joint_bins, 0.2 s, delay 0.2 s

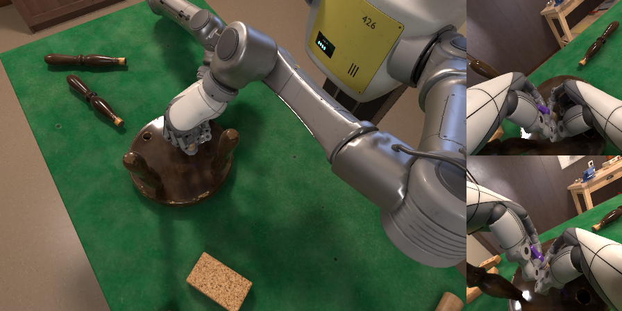R joints 62 49 -52 132 -156 73 -42, 573 13 57, 36 81 -47, 91 -40 0, 6, tips 17 36 122, 18 66 123, 7 49 68, -11 47 60. L joints 100 48 -83 129 64 -82 101, 571 10 84, 0 0 -100, -100 9 0, 4, tips 17 -36 122, 18 -65 123, 7 -48 77, -11 -44 68. Torso joints 579. Camera 698 327 640, -29 -37 -88, -83 56 4

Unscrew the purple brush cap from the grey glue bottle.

128 128 128 128 128 128 128 0 128 128 128 128 128 128 128 128 128 128 128 128 128 128 128 128 128 128 128 0 128 125 126 128 130 126 128 128 126 128 128 126 128
